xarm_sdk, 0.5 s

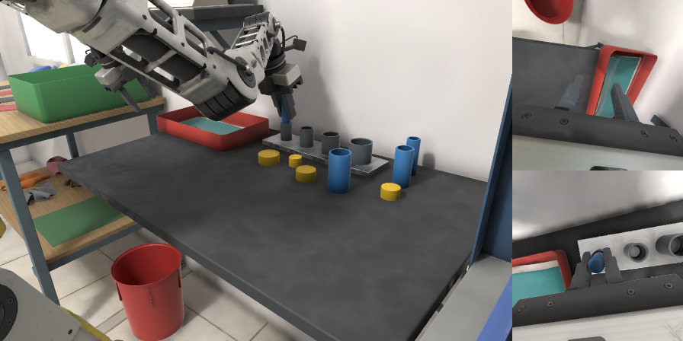R 630 -253 83, 36 -13 -92, -32 -95 0, 19. L 548 111 106, 45 -15 -88, 83 -29 47, 45. Base. Camera -212 -583 335, 82 41 -41, 43 -90 -4
right.set_servo_cartesian([630.2, -253.5, 82.8, 179.7, -22.5, -18.7])
right.set_gripper_position(148)
left.set_servo_cartesian([548.1, 110.8, 106.2, 151.9, 0.0, 71.0])
left.set_gripper_position(347)
base.move(0.0, 0.0, 0.0)

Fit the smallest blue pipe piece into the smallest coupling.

right.set_servo_cartesian([626.1, -253.0, 63.9, 179.8, -20.7, -18.7])
right.set_gripper_position(83)
left.set_servo_cartesian([548.6, 110.7, 105.6, 151.9, 0.0, 71.0])
